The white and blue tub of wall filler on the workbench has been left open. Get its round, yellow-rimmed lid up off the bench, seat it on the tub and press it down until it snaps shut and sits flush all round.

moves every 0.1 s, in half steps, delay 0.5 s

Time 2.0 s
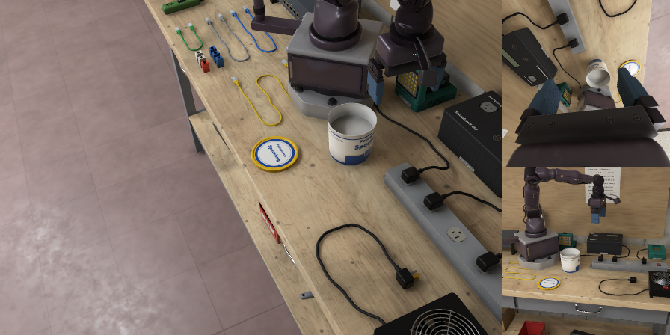C548 R549652421501600499403501477094e497594476

hold
R499506497499502497500
R501514491497506493495
R501528482493510489500
R502544473489516484496
R499556467487520478500
R496560465486522477496
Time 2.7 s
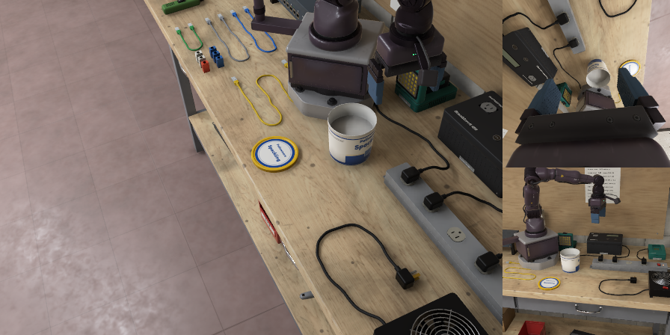C548 R549652421503600499402502478089e497594476

R489558465486524477500
R483556466486526477496
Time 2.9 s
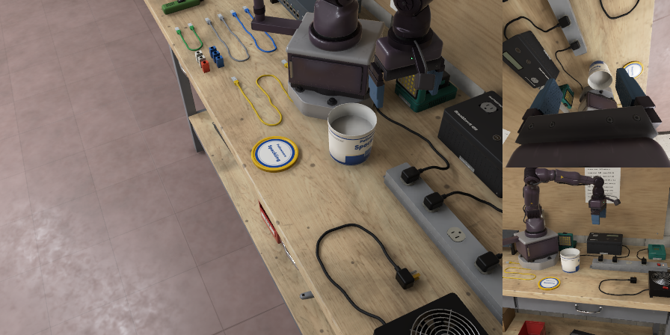C548 R549655419506600496402505481089e496595475

R475554471485528479500
R469552474484528481496
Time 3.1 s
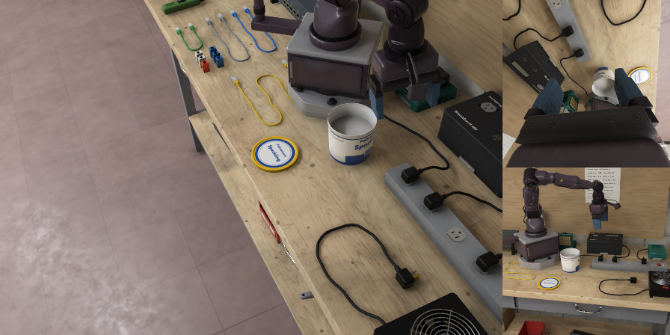C548 R549662414515598490402514490081e493598474

R461552479484528483500
R455550482484528483495
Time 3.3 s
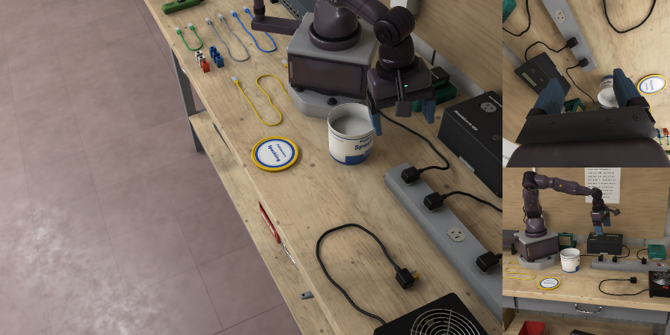C548 R548667412520597485402520496081e490600474

R447548487485530486500
R439548493485532486495
